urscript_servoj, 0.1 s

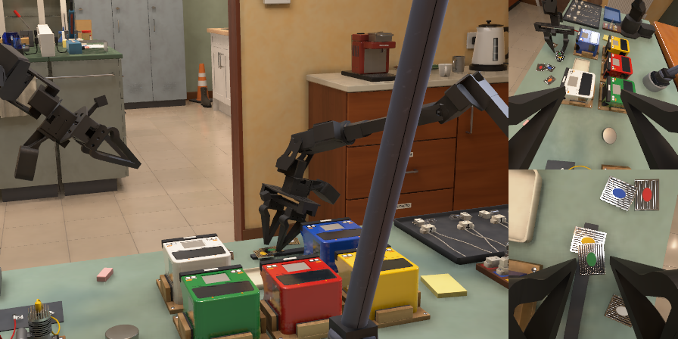R joints 34 43 64 19 65 107, 495 -103 23, -4 33 -94, 98 18 2, 40. L joints 20 -5 104 50 73 102, 351 203 250, -8 -75 -66, -99 -1 13, 66. Camera -676 387 494, 91 -35 -25, -36 -93 -2
servoj([0.5959, 0.7544, 1.1242, 0.3310, 1.1263, 1.8611]) # right
rq_move(100) # right
servoj([0.3562, -0.0901, 1.8228, 0.8704, 1.2808, 1.7844]) # left
rq_move(0) # left

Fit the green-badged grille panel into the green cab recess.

servoj([0.5956, 0.7593, 1.1199, 0.3313, 1.1260, 1.8600]) # right
rq_move(99) # right
